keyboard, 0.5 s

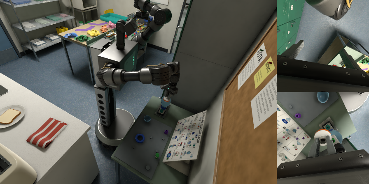R 310 790 781, 0 100 0, -61 0 79, 20. L 68 446 1335, 0 99 16, -97 -4 24, 110. Base. Camera 1807, 6 69 72, 100 -9 0

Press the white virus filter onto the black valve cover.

R> d29 r31 w77 q6 x20
